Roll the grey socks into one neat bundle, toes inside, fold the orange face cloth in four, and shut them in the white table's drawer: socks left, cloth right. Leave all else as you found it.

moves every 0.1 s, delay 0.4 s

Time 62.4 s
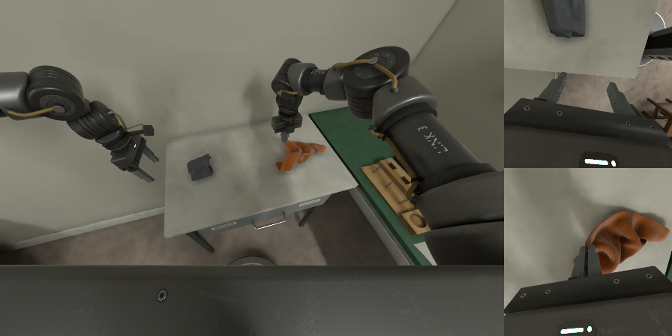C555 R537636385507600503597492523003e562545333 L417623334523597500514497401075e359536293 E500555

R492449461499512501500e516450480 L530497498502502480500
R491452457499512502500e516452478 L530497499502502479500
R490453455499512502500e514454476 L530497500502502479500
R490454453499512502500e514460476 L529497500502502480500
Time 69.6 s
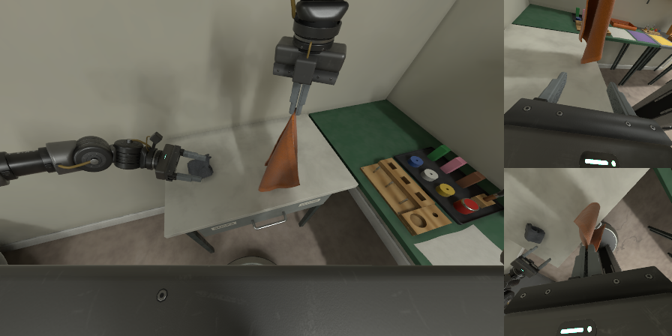C555 R525563333500600500594500466003e581483302 L460619333594534500500500400075e355564288 E500555

hold
hold
hold
hold
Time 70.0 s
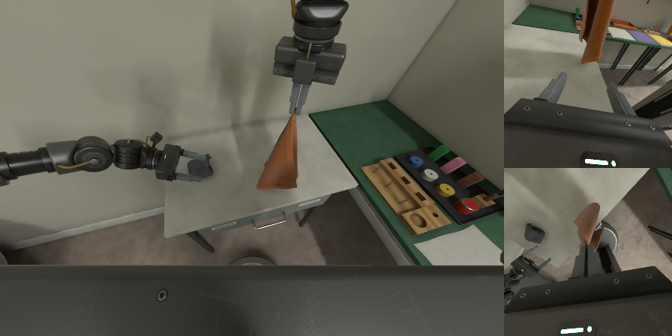C555 R525563333500600500594500466003e581483302 L460619333594534500500500400075e355564288 E500555

hold
hold
hold
hold
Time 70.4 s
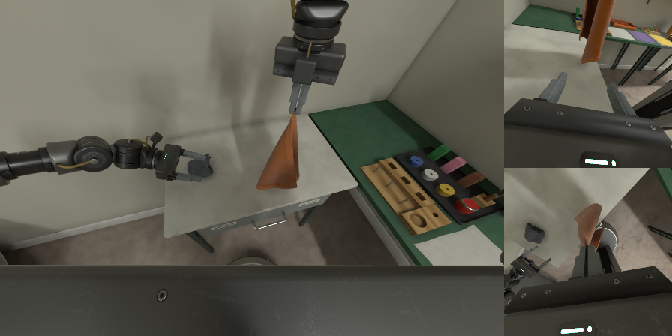C555 R525563333500600500594500466003e581483302 L460619333594534500500500400075e355564288 E500555

hold
hold
hold
hold
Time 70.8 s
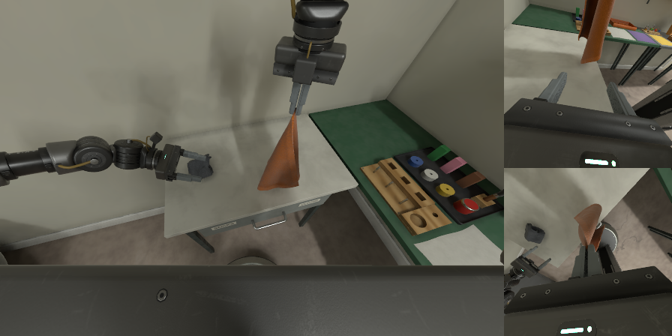C555 R525563333500600500594500466003e581483302 L460619333594534500500500400075e355564288 E500555

hold
hold
hold
hold
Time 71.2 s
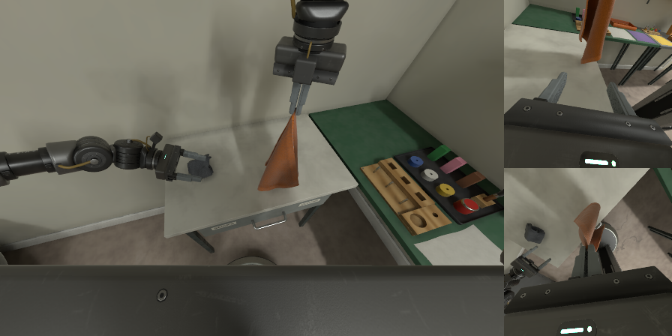C555 R525563333500600500594500466003e581483302 L460619333594534500500500400075e355564288 E500555

hold
hold
hold
hold
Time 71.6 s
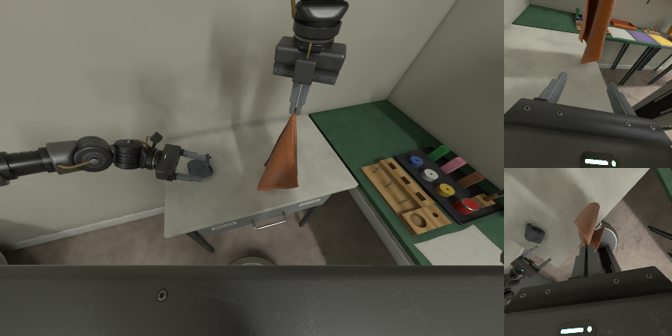C555 R525563333500600500594500466003e581483302 L460619333594534500500500400075e355564288 E500555

hold
hold
hold
hold
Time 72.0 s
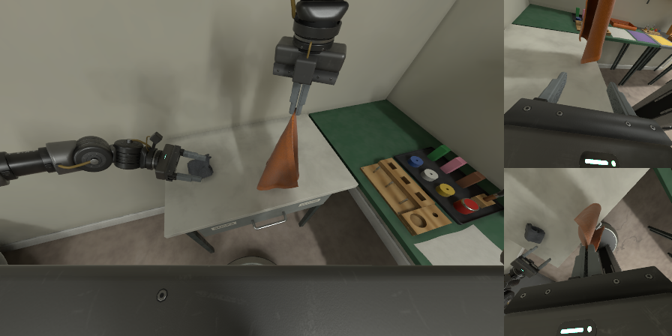C555 R525563333500600500594500466003e581483302 L460619333594534500500500400075e355564288 E500555

L519502506500501500469
L539504512500503500500e525506534
L552505515500505500500
L552505516500506500500
R501500500 L551505516500505500500
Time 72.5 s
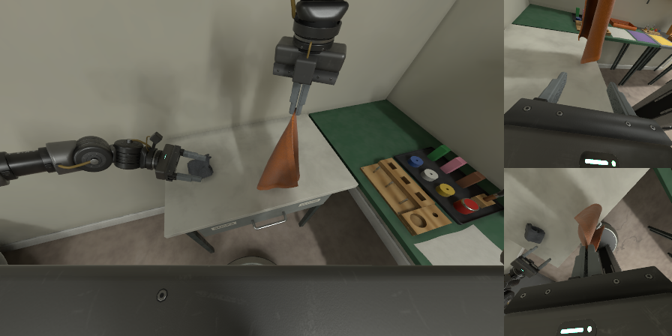C555 R525563333500600500594500466003e581483302 L460619333594534500500500400075e355564288 E500555

L549504515500505500500
L550504515500505500500
L550504515500505500500e545505532
L550505516500504500500
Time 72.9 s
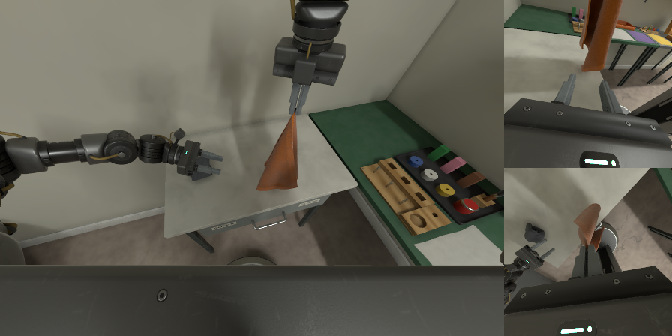C555 R525563333500600500594500466003e580484302 L477621338594534494494500400044e367567302 E500555

L547504515500504500500
L531502509500503500500
L513501503
hold
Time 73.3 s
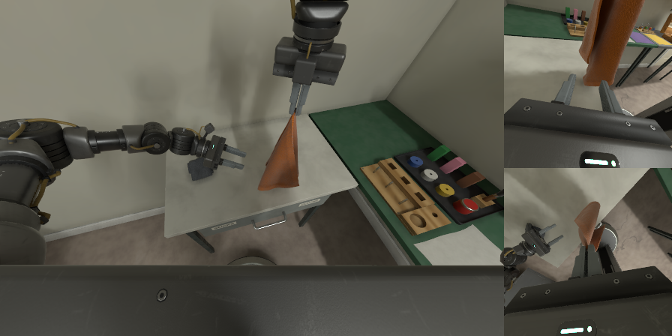C555 R525563333500600500594500466003e581483302 L496622344593534487487500401044e384571316 E500555

hold
L499500500
hold
hold
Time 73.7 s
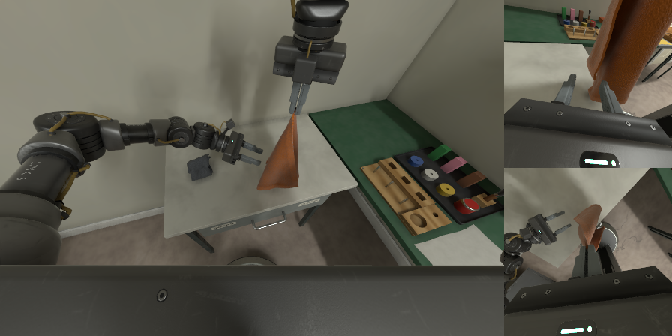C555 R525563333500600500594500466003e580483302 L509623348593534483482500402044e396573323 E500555

L500500501
hold
hold
hold
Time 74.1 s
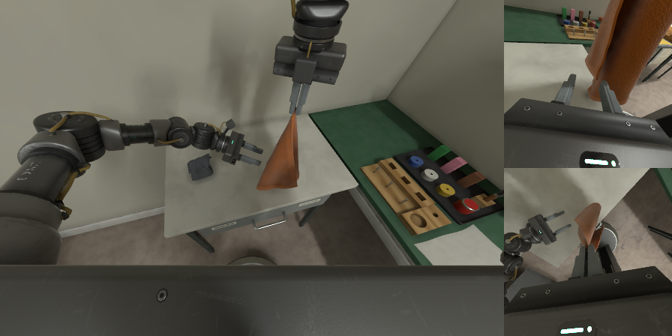C555 R525563333500600500594500466003e581483302 L509623348593534484482500402044e396573323 E500555

hold
hold
hold
hold
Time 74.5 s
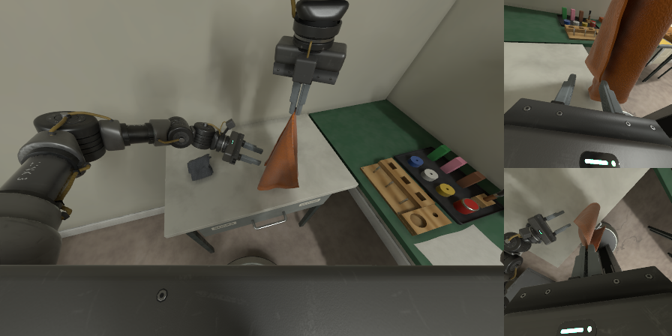C555 R525562333500600500594500466003e581483302 L509624348593534484483500402044e397573323 E500555

hold
hold
hold
hold
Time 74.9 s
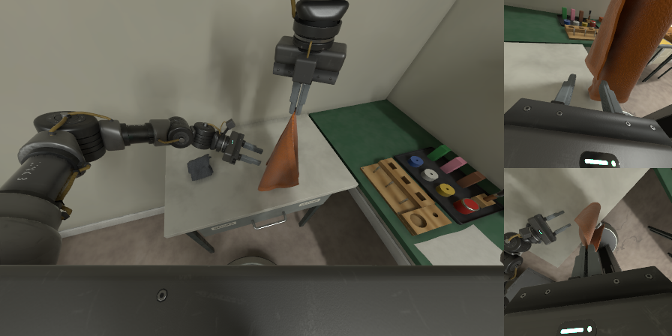C555 R525563333500600500594500466003e581483302 L509624348593534484483500402044e396573323 E500555

hold
hold
hold
hold
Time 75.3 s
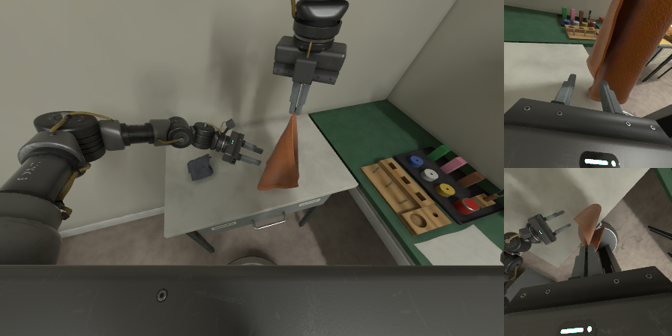C555 R525563333500600500594500466003e581483302 L509624348593534484483500402044e396573323 E500555

hold
hold
hold
hold
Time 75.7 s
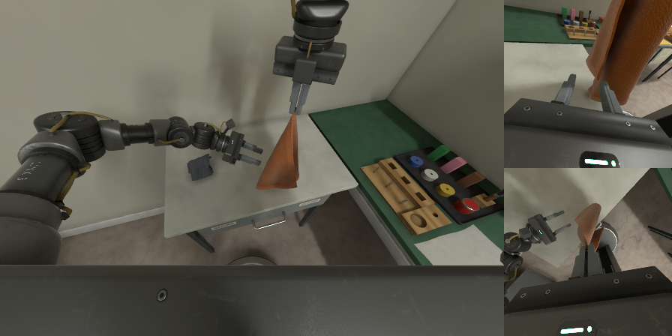C555 R525563333500600500594500466003e581483302 L509624348593534484483500402044e396573323 E500555

hold
hold
hold
hold
hold
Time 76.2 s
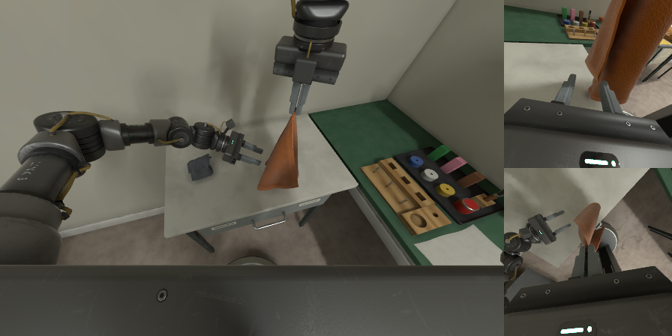C555 R525563333500600500594500466003e581483302 L509624348593534484483500402044e396573323 E500555

hold
L504498492500498500496
L509497485500496500500
L517498485500495500500
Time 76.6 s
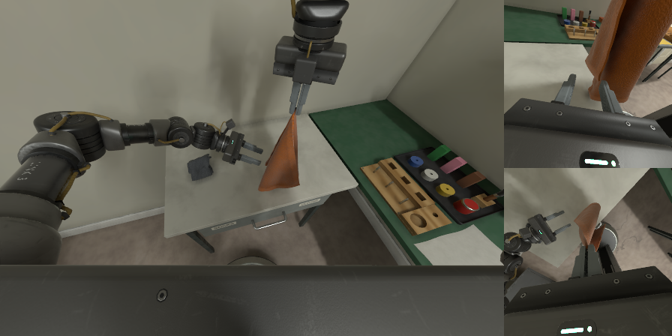C555 R525563333500600500594500466003e581483302 L509624348593534484483500402044e396573323 E500555

L522499493500495500500
L526500498500495500500
L525500500500495500500e516503506
L517500500500496500500e511502504
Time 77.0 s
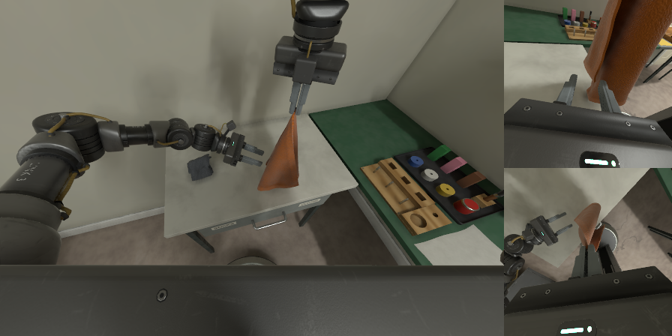C555 R525563333500600500594500466003e581483302 L511623345593534486485500401040e395573322 E500555

hold
L500500499
L499499499500500500460
hold
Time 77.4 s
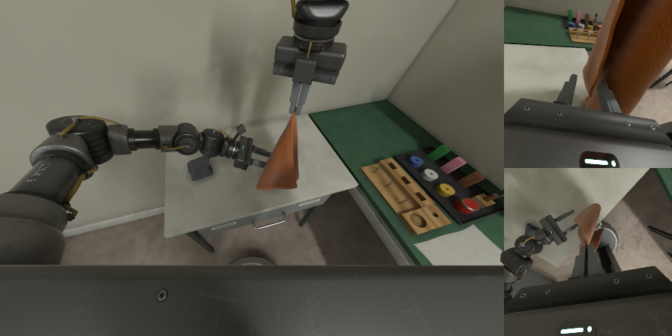C555 R525563333500600500594500466003e581483302 L520623344594534492492500400040e400576323 E500555

hold
hold
hold
hold
